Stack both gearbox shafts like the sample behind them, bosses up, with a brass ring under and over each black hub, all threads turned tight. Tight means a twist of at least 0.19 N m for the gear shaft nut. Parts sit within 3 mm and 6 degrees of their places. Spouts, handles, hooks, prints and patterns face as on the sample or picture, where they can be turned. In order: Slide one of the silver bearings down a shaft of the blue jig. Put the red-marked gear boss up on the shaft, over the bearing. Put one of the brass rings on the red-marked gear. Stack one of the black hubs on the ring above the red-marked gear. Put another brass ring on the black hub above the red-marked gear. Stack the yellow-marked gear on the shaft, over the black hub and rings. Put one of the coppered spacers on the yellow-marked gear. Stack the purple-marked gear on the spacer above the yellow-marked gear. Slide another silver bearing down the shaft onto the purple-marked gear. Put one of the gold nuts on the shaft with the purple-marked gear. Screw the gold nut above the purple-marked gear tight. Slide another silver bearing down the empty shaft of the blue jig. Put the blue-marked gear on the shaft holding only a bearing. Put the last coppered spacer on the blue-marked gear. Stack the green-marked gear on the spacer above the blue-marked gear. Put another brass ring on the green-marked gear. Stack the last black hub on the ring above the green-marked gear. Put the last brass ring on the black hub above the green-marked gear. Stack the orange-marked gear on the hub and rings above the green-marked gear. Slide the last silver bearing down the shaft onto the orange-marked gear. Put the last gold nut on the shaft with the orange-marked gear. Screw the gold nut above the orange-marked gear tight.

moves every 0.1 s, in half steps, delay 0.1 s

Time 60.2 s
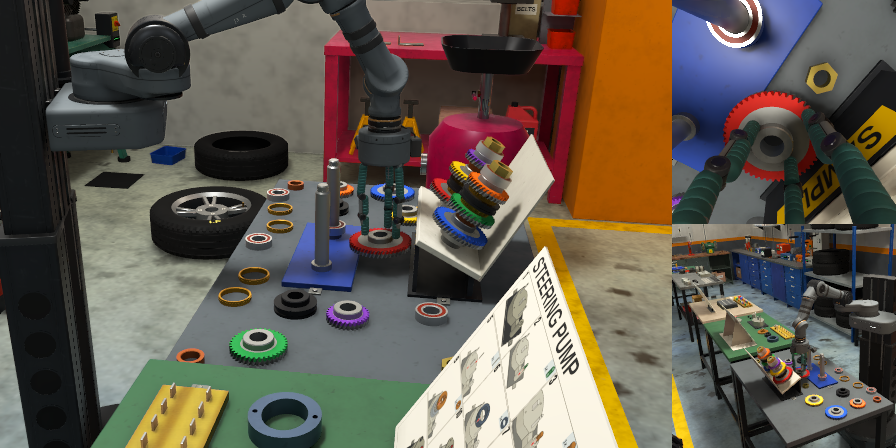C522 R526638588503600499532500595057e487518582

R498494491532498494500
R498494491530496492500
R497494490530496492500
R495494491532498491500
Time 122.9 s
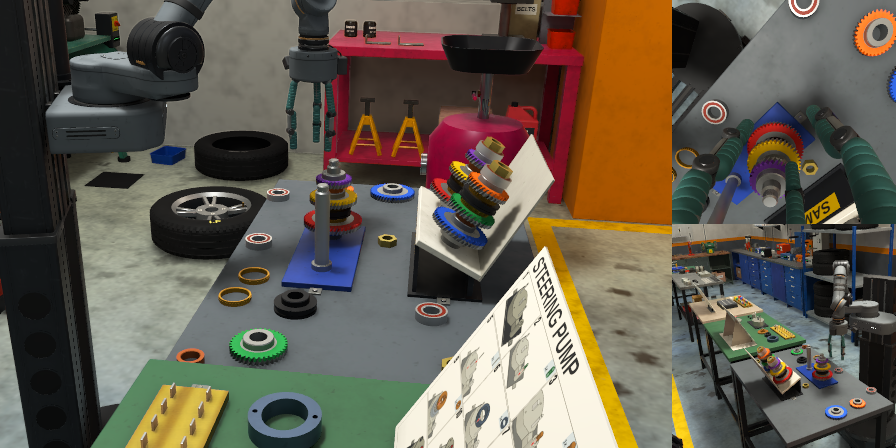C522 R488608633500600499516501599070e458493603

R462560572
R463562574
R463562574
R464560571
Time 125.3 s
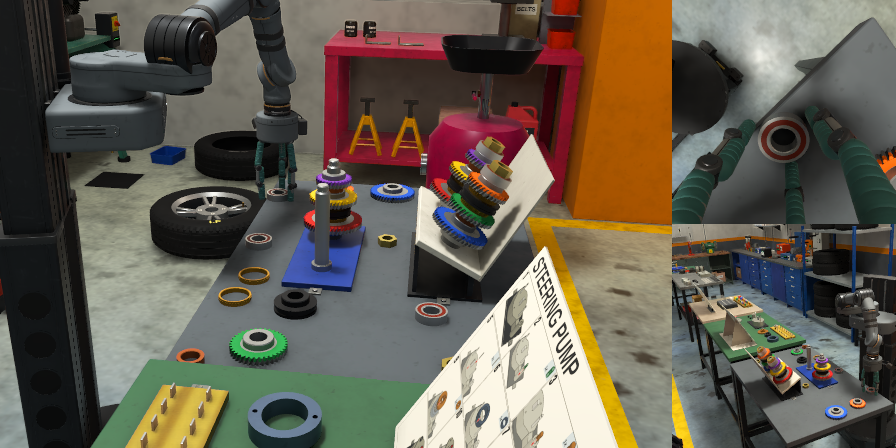C522 R467651674500600500516500599064e456527645

R500498500
R502490496
R504478489
R512460477
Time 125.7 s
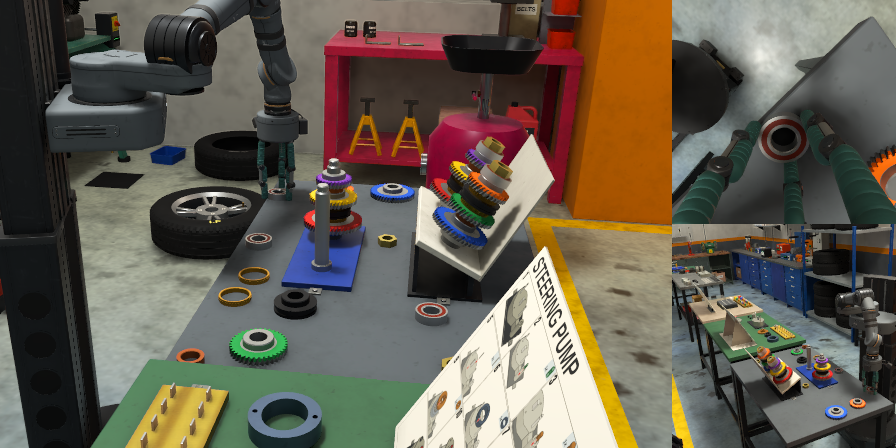C522 R467650674500600500516500599053e456526645

R520446462500500500490
R530434443
R535430430
R538430425
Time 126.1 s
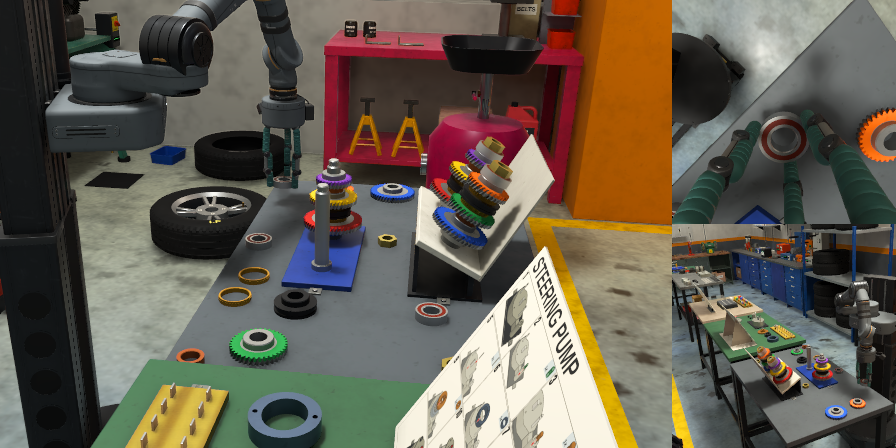C522 R472638664500600500516500599053e457517636

R538430422
R540430424
R538430425
R538432425
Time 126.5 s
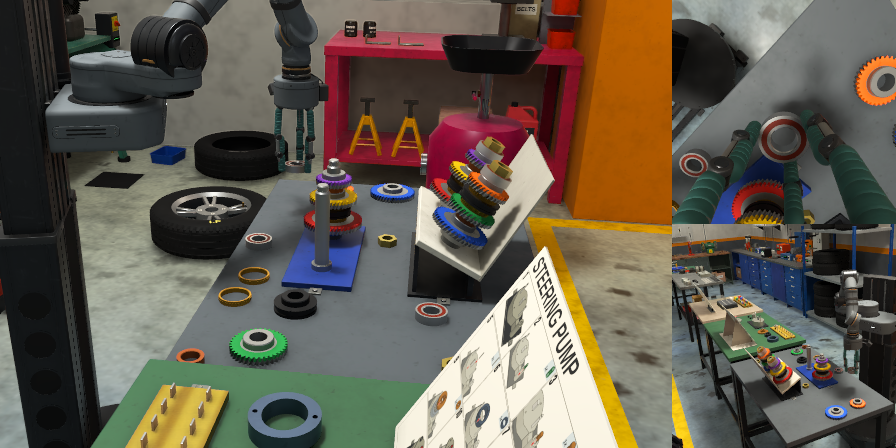C522 R480623648500600501516499599053e459504620

R540432424
R541430422e492468423
R541432422e490472427
R540442421
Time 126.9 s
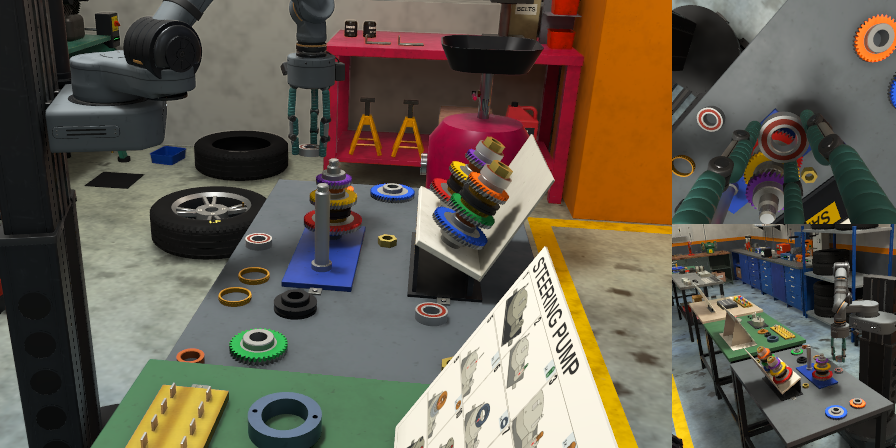C522 R490606629500600500516500599053e458493599

R543454418
R541470422
R536484432
R527494448
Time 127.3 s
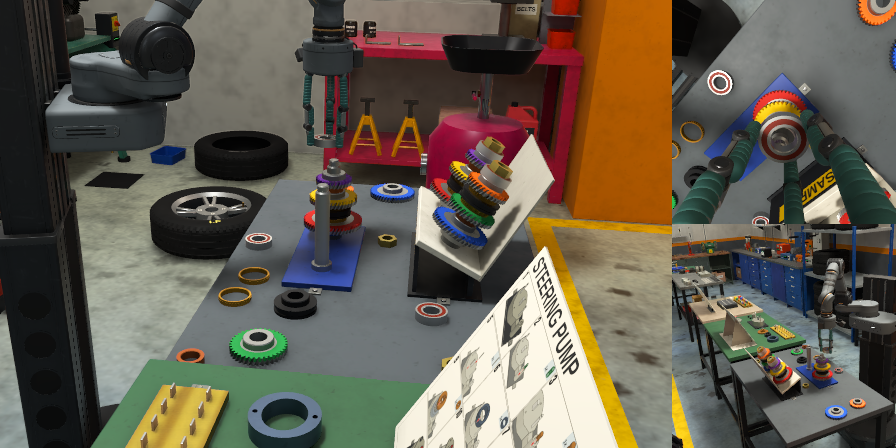C522 R497600615500600500516500599053e458490590

R517498467
R508500485
hold
hold
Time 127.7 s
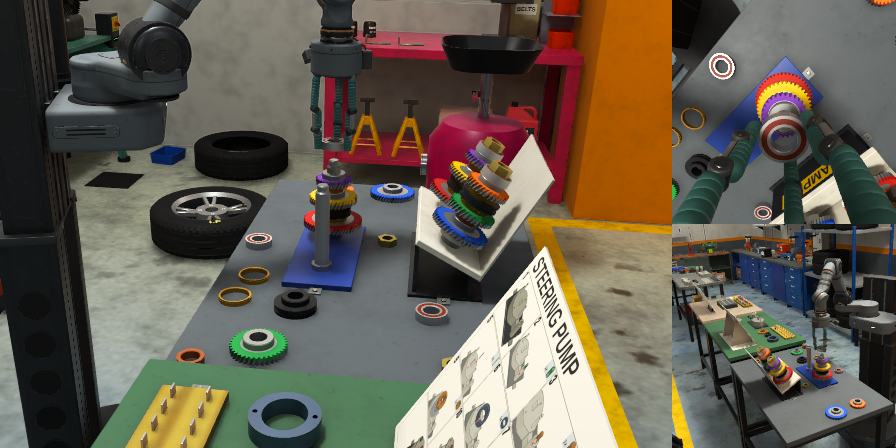C522 R501599608500600500516500599053e459490586

hold
R500516500
R500534500
R500542500
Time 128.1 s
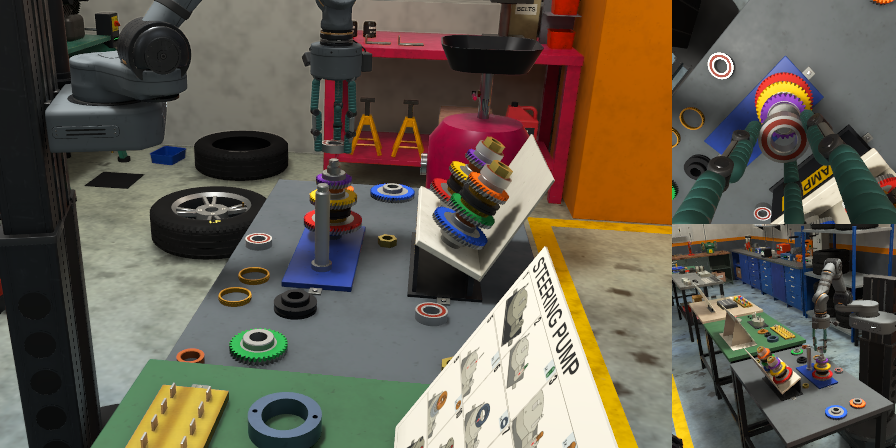C522 R500602608500600500516500599053e459491586

R500540500
R500532500
R500524500500500500521
hold
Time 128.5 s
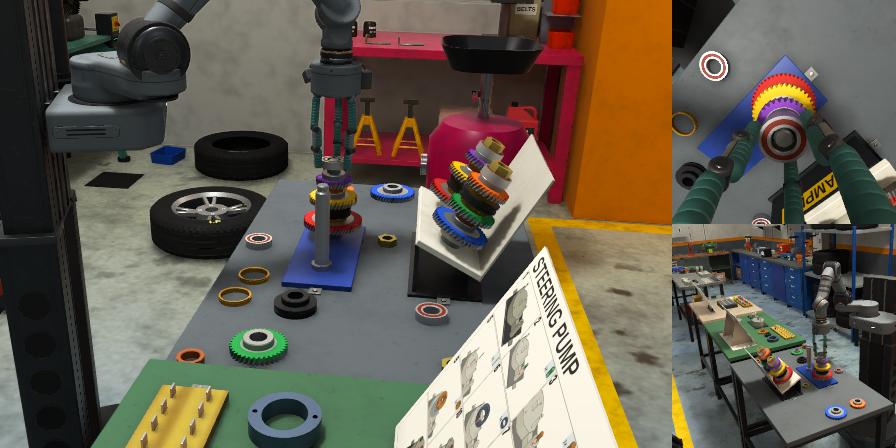C522 R501609609500600500516500599054e463494588

R499500498
R500478500
R498466501500500500465
R500474503
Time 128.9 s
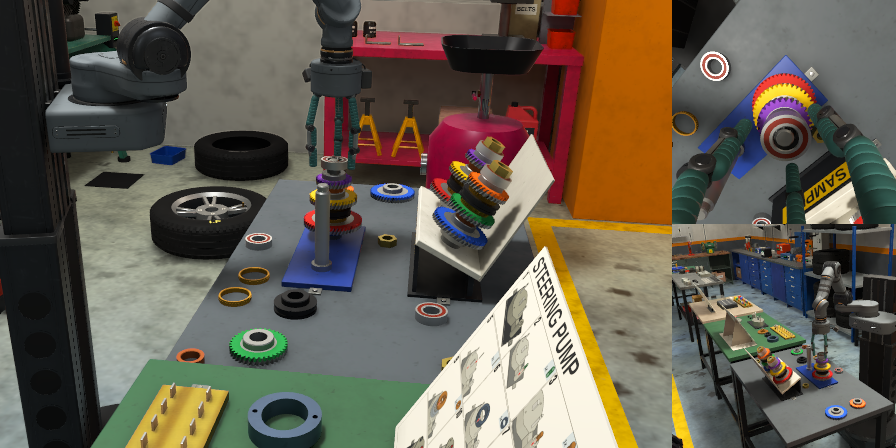C522 R501608609500600500516500599074e463494588

R501488502
R502498499500500500500
hold
hold
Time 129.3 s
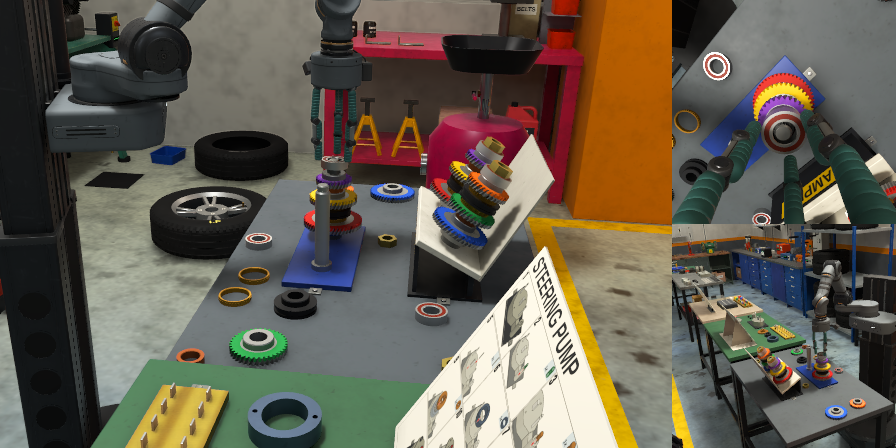C522 R501605609500600500516500599049e462493588

hold
hold
hold
R500512500
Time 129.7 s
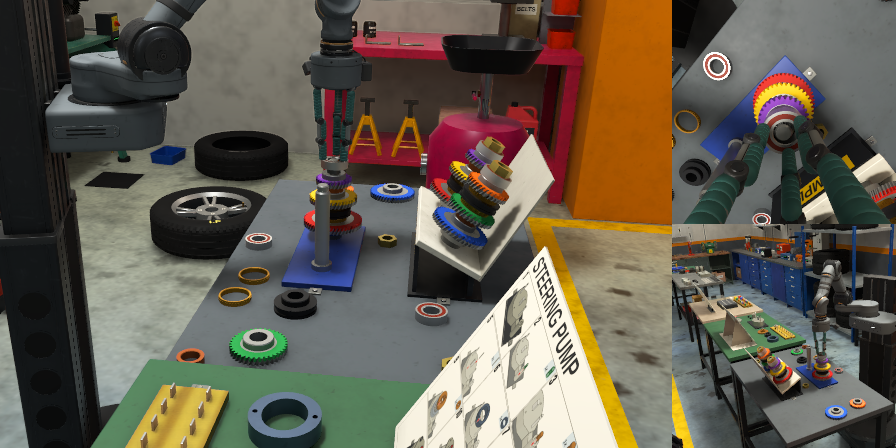C522 R501605609500600500516500599034e462493587

R500524500
R500532500
R501544502
R501552502
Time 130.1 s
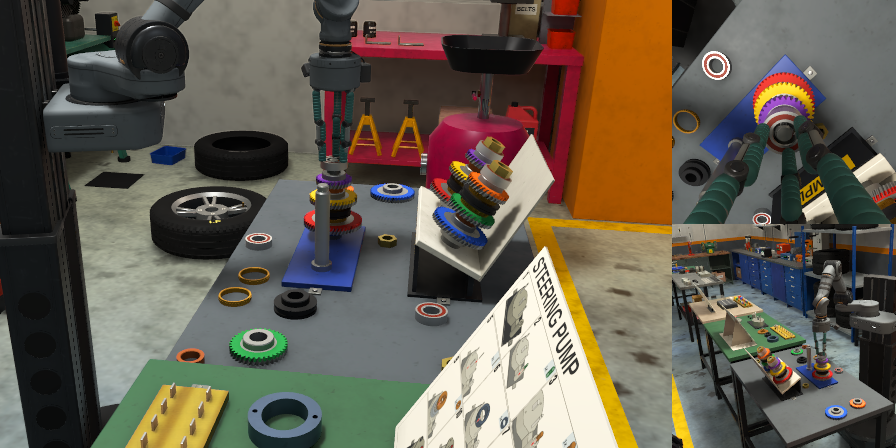C522 R500606608501600499516500599034e462493588

R501544502
R501520502
R500506503
R500502503
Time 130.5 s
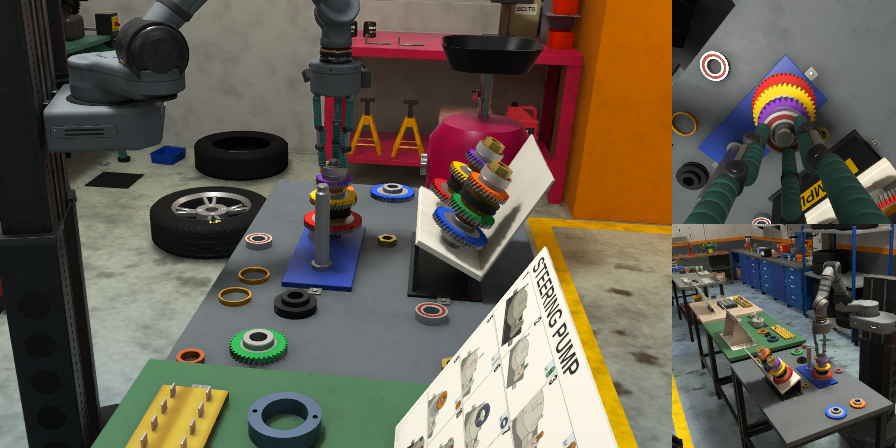C522 R501609608500600500516500599034e463494588

hold
hold
hold
R501498502500500500533
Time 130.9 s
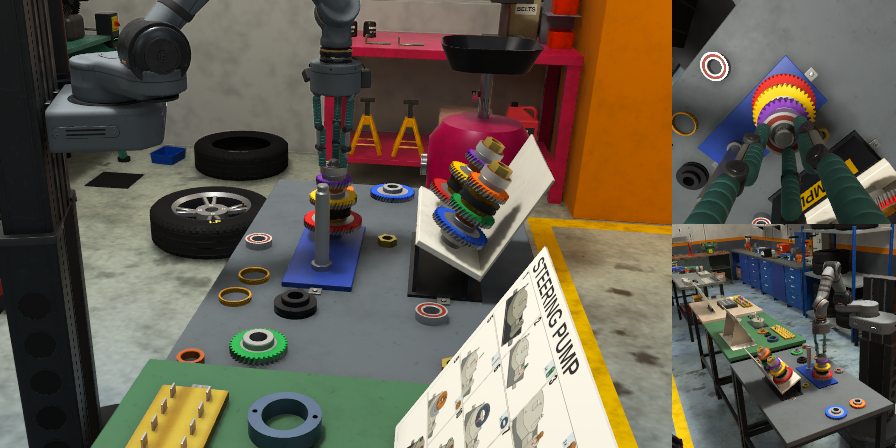C522 R500609609500600500516500599034e463494588

R501496502
R506488500
R511482498500502500500
R530476495500504500500
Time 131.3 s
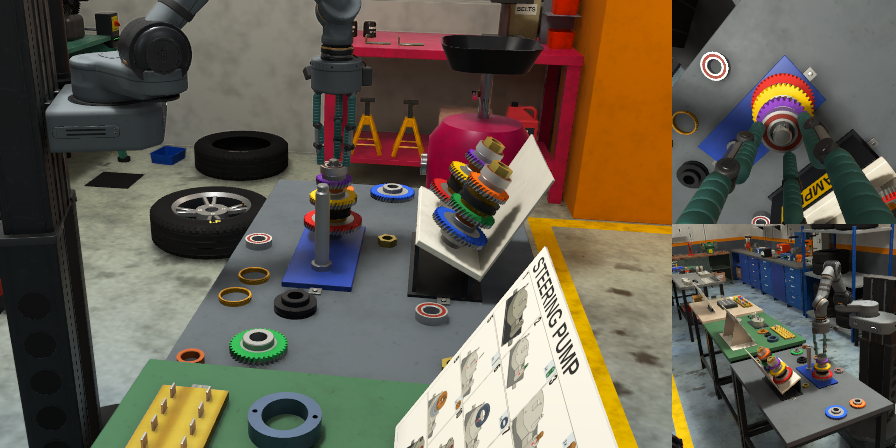C522 R501607609500600500516500599050e463494588

R549476495500506500500
R567488495500508500500
R576508493500508500500
R571534494500508500500
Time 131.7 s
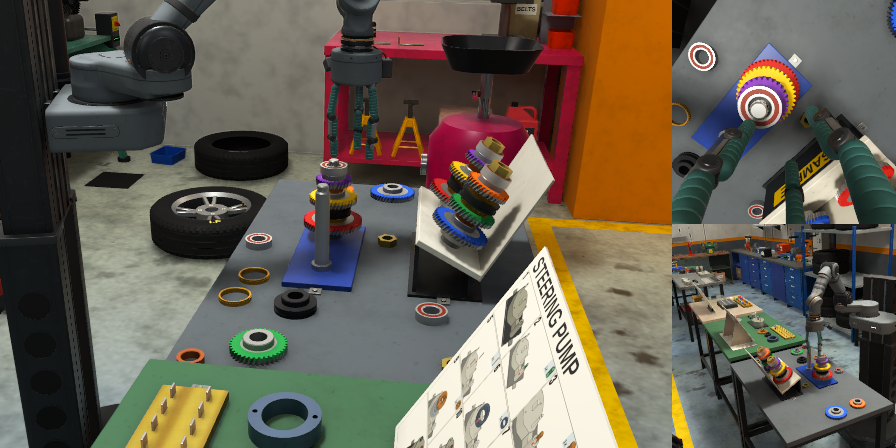C522 R512603608500600500521500598067e467495588

R561558495499508498487
R544578496
R533588498500504497500e543566507
R526594499
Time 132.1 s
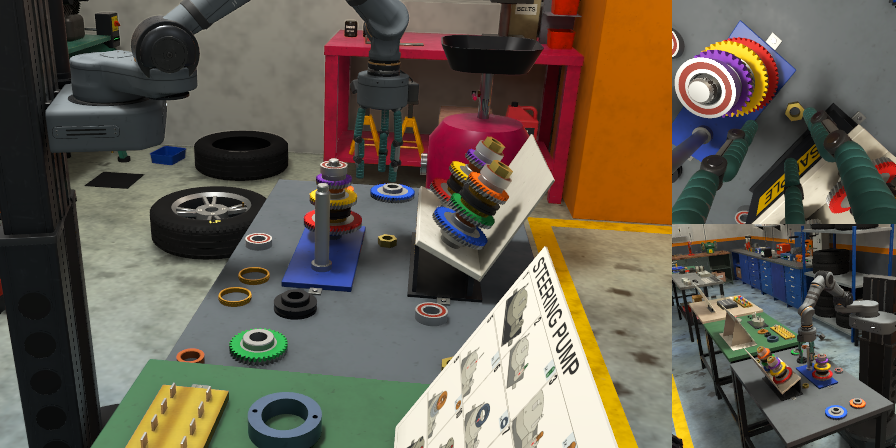C522 R524616607499600499525501597058e480505590

R521594497500502497500
R519586497500502497500
R516574500
R510552499
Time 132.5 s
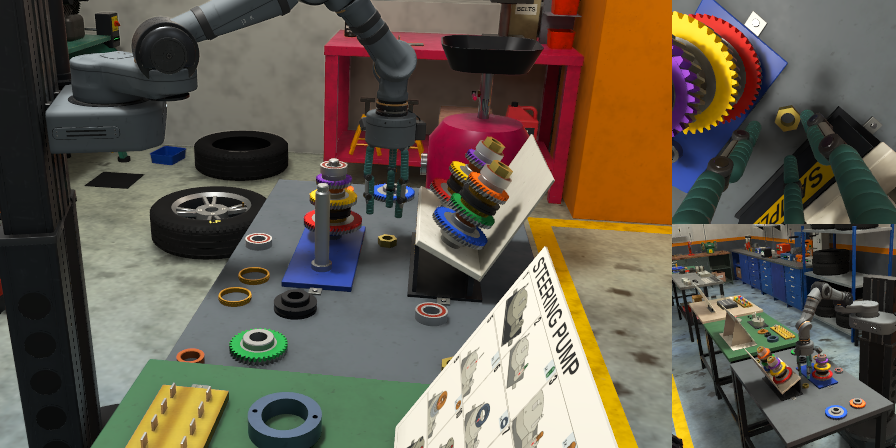C522 R529637606499600499527501596054e490522593

R504532499
R503514500
hold
hold
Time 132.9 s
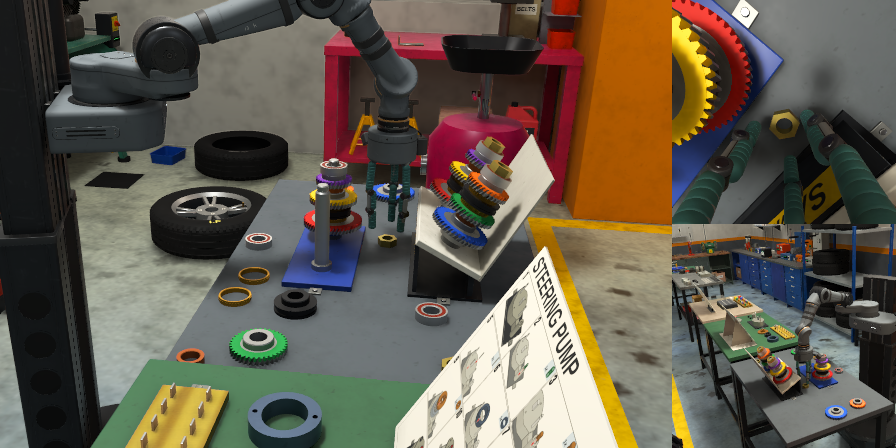C522 R530641606500600500527500596054e491525593

hold
R499514498500502500500
R500528500
R500534500
R501532502
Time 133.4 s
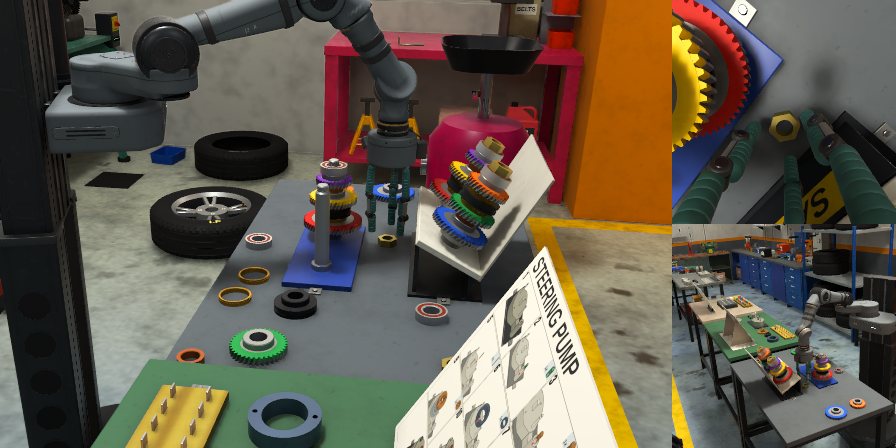C522 R530644606500600499528501596054e492528593

R500528500
R500520500500500500472
R500512500
hold
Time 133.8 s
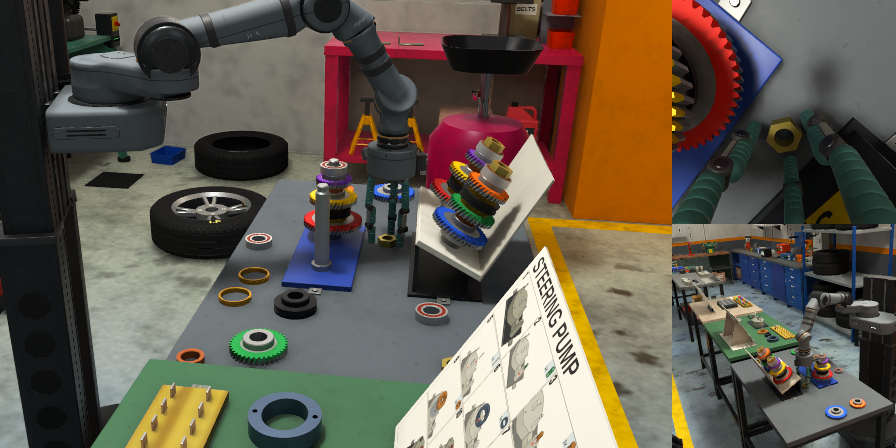C522 R530650606500600499528501596053e493532594

R500502500
R500500500
R497490500500496500500
R496476501500490500500
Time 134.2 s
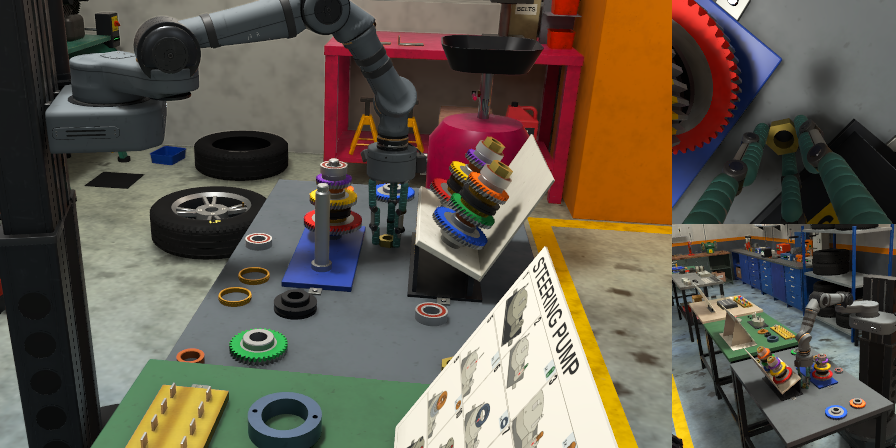C522 R530651606500600499528501596035e493533594

R490452501500472500500
R484430500500454500500
R480412501500434500500
R473402502500418503500
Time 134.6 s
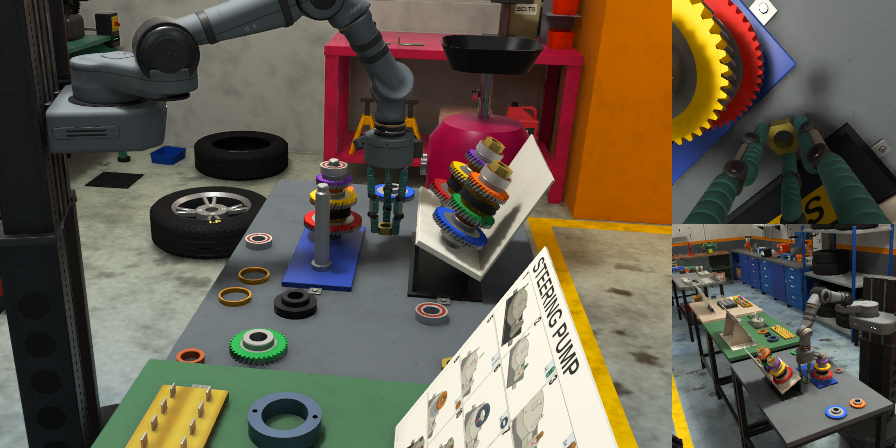C522 R528641606501600500508500600035e490524593

R470398502500410503500
R470400502498408501500
R469400503498406501500
R469406503500406503500
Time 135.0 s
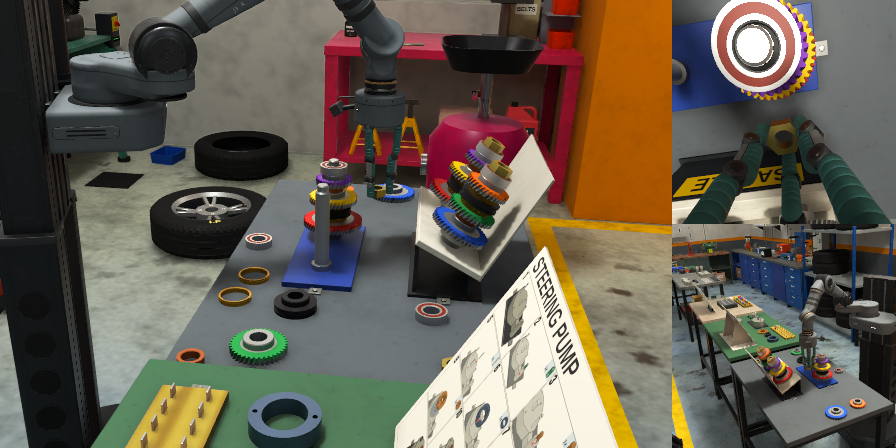C522 R522620607501600500447500585035e480508590

R469420503498404504500e454458487
R469434503498400501500
R467454502498396501500
R466474503498396501500
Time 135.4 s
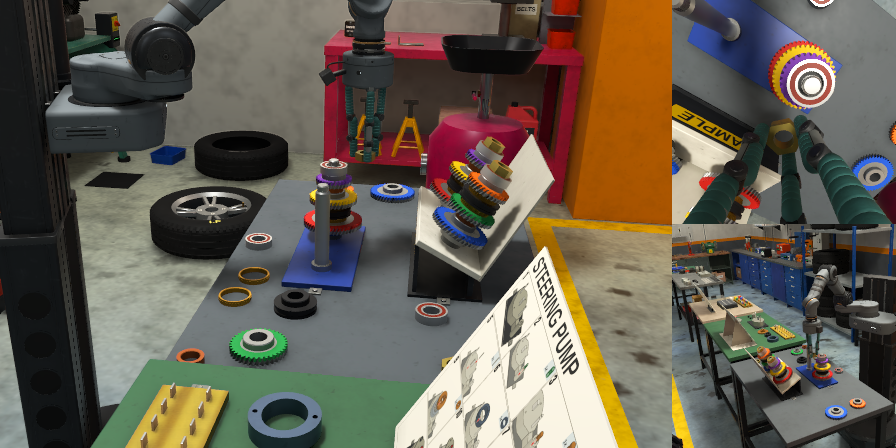C522 R516603607501600500404501529035e469497588

R467490505498394501500
R467496505498396501500
R467498502500396503500
R467498502500398503500
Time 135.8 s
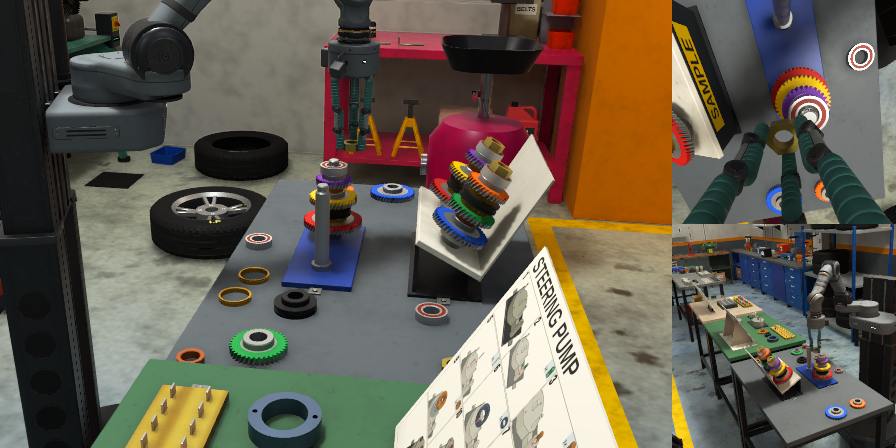C522 R508599608500600500411500454035e464493587

R470500502500408500500
R474500504500420500500
R481498503500442500500
R490500501501466502500
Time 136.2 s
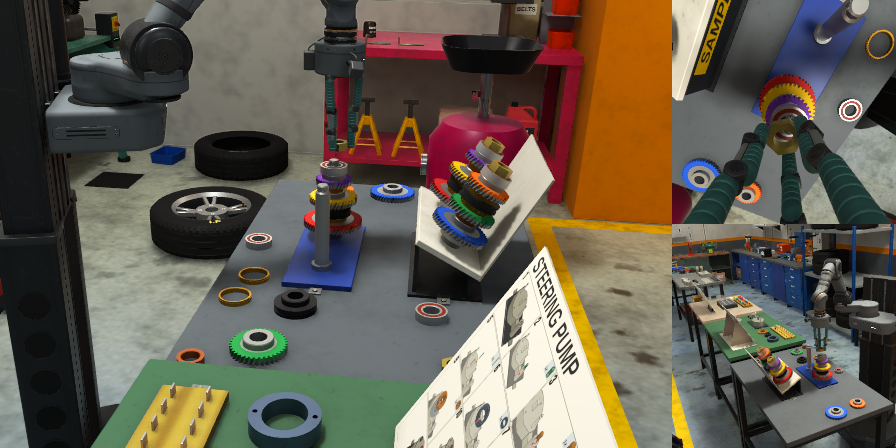C522 R502599609500600500461500408035e460491586

R496500501501484502500
hold
R500500500
hold
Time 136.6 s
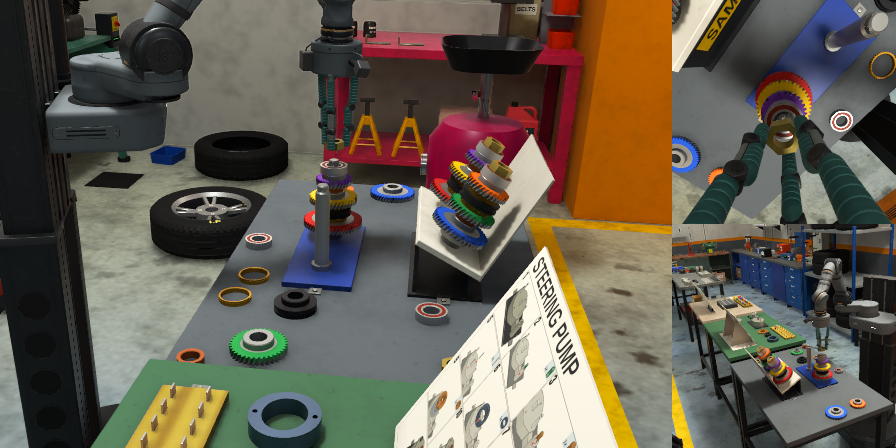C522 R500599609499600500476500403035e459490586

hold
R500510500
R500522500
R500528500
R500526500499500498500
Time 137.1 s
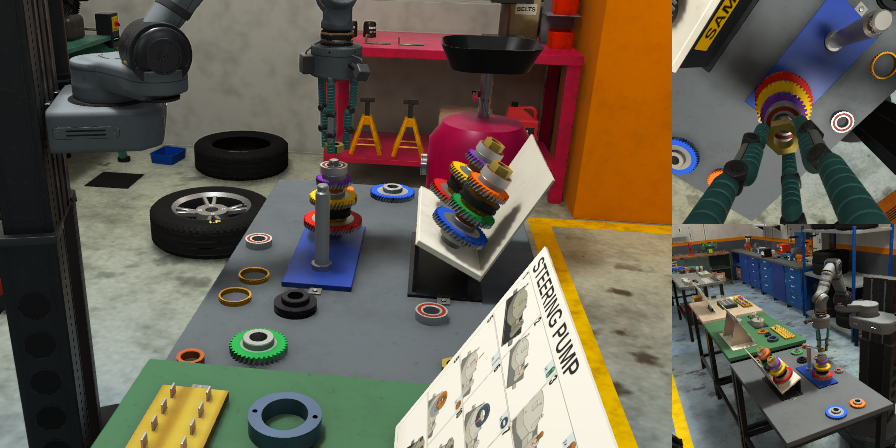C522 R500601609499600500476500403035e460491587

R499522498
R499516498
R500510500
R498508501
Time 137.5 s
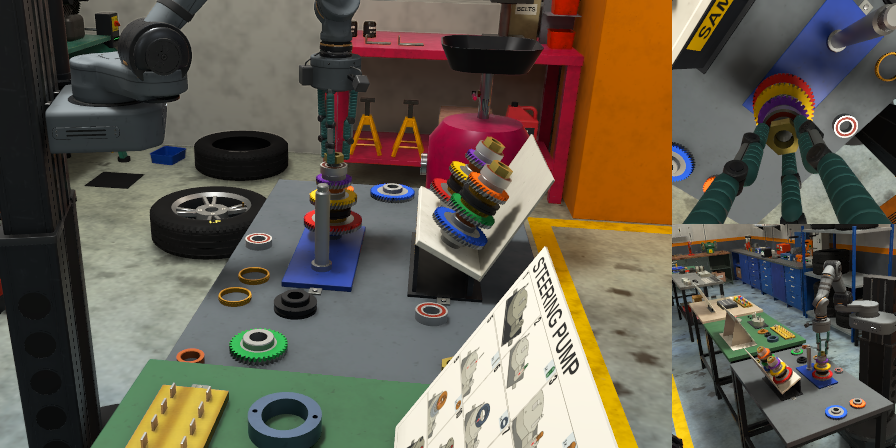C522 R501606608500600499476499403035e462493588

hold
hold
R500506500500532500500e496508495
R500506500500566500500
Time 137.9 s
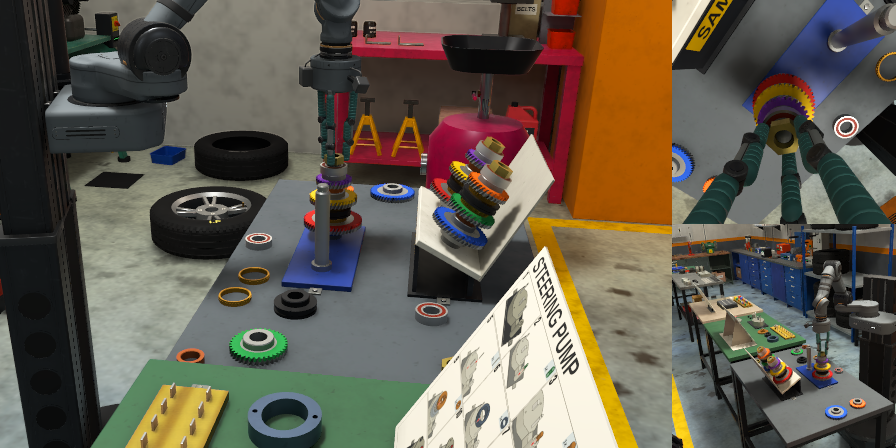C522 R501607609500600499476500403035e462493588

R500506500500590500500
R500506500500604500500
R500506500500610500500
R500506500500612500500
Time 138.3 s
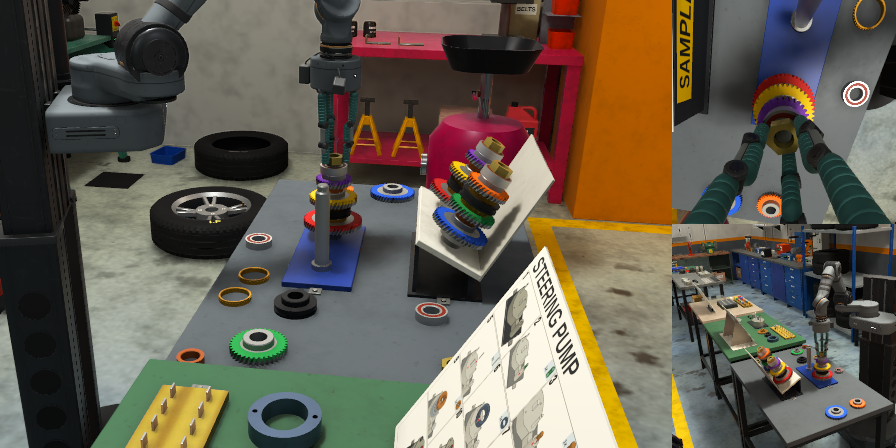C522 R501607609500600499425500434035e462494587

R500506500502612499500
R500506500502614499500
R500506500500612500500
R500506500500612500500
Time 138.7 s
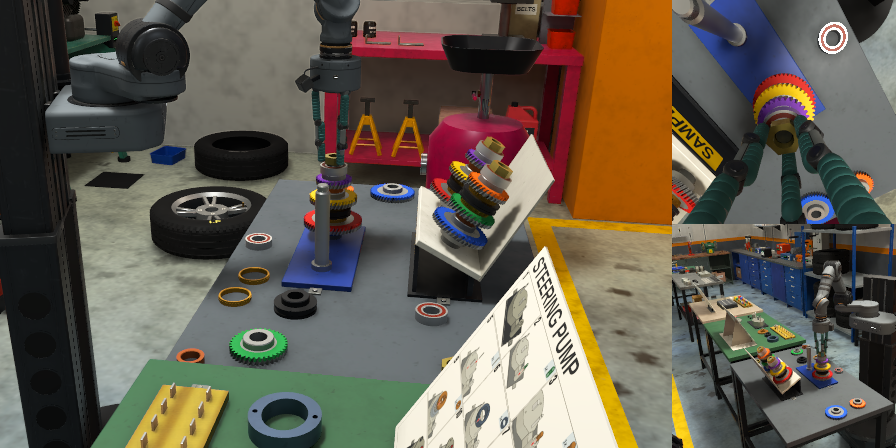C522 R501607609500600499402500520035e462494588

R500506500500612500500e496506495
R500506500500612500500
R500506500502612499500
R500506500502612499500
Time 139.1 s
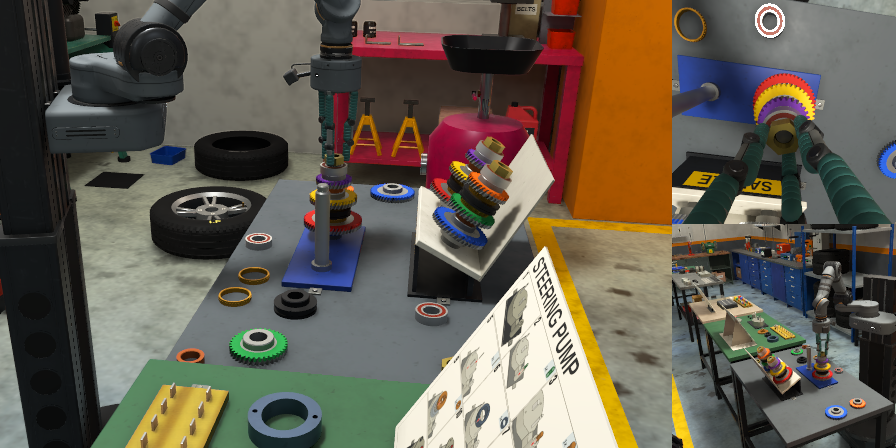C522 R501607609500600499439500579035e462494587

R500506500502612499500
R500506500502612499500
R500506500502614499500
R500506500500612500500
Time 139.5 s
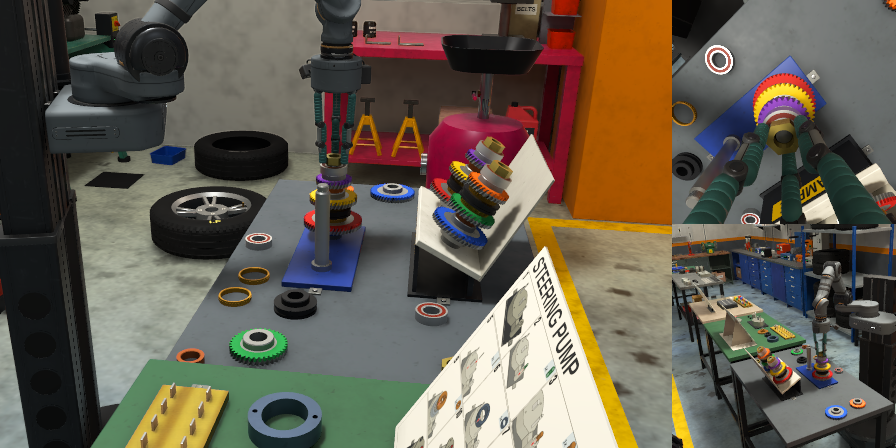C522 R501607609499600500527501596035e462494587

R500506500500612500500
R500506500499612498500
R500506500499612498500e496506498
R500506500499612498500
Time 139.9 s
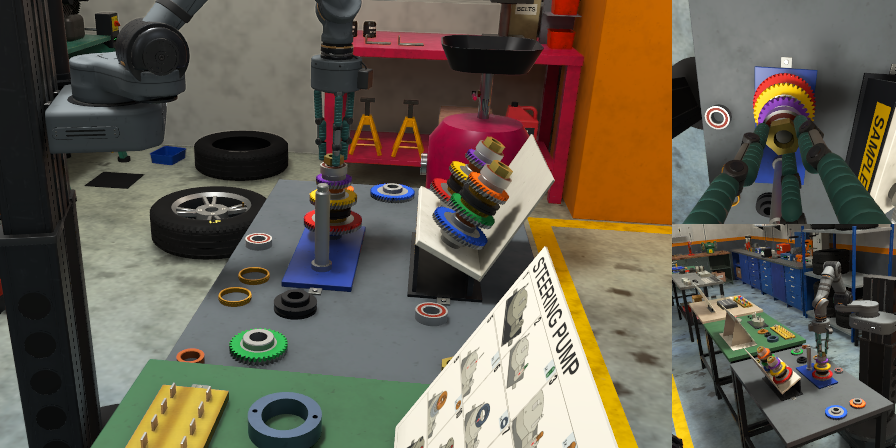C522 R501607609499600500584501555035e462494588

R500506500499614498500
R500506500500612500500
R498506501500612500500
R498506501499610498500
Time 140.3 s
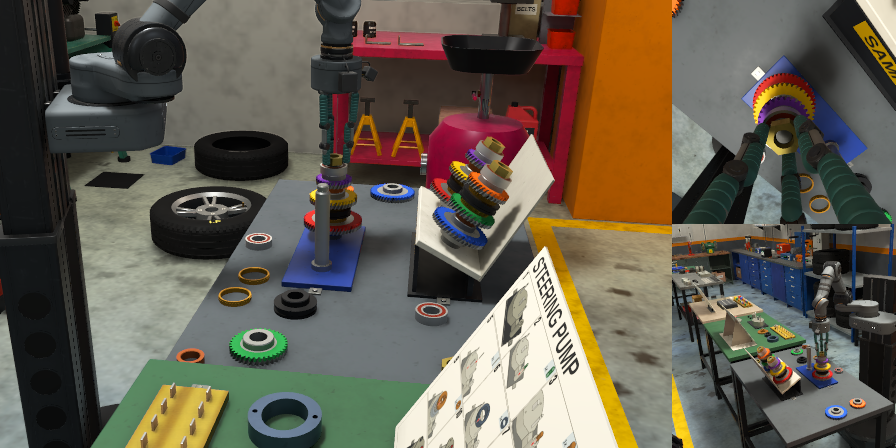C522 R501607609500600500594500466035e462494587

R498506501500600500500
R498506501500582500514
R498502501500548500500
R500498500
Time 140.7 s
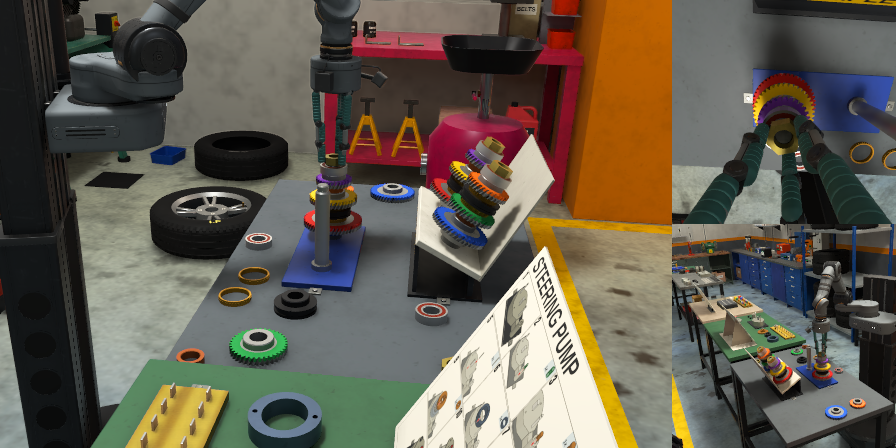C522 R501607609500600500558500418036e462494587

R500494500500502500500
R500496500
hold
hold
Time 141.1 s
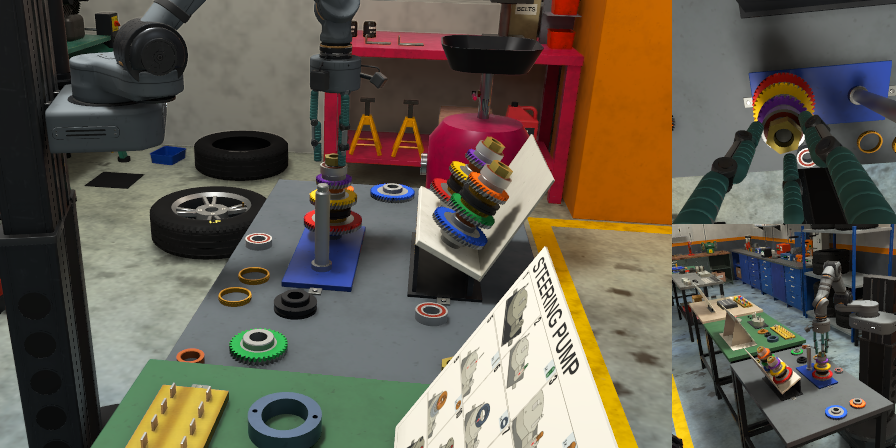C522 R500607609500600500551500414049e462494587

hold
hold
R500500500500470500500
R500500500500436500500
R500500500500412500500e497504497
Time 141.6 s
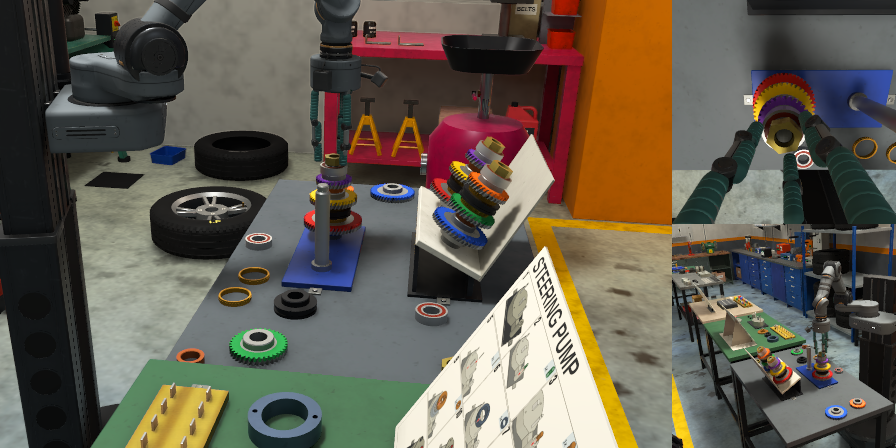C522 R500606609500600500564500423049e462494587

R500500500500402500500
R500500500500394500500
R500500500500392500500
R500502500500392500500
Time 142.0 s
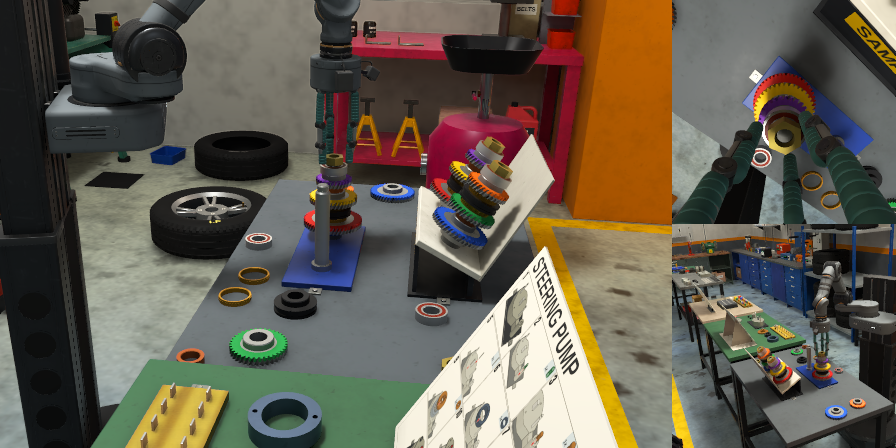C522 R500606609500600500599500485049e461494587

R500500500500394500500
R500500500500394500500
R500500500500394500500
R500500500500392500500
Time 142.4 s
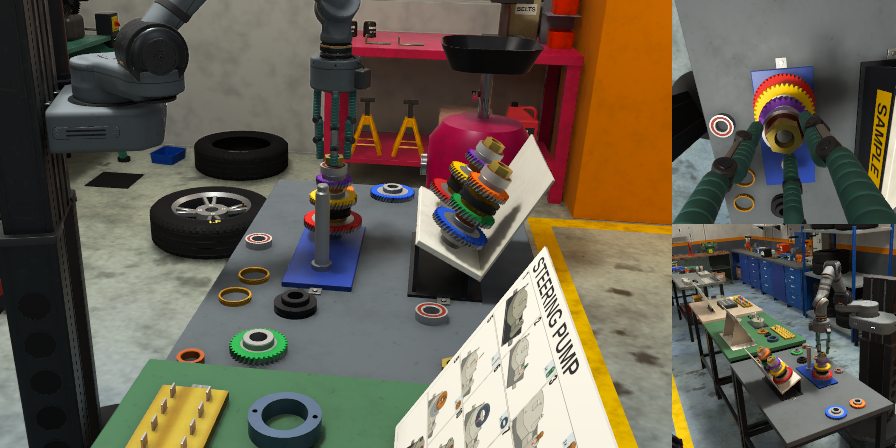C522 R500607609500600500580500560049e462494587

R500500500500392500500
R500500500500392500500
R500500500500394500500e497504497
R500500500500394500500
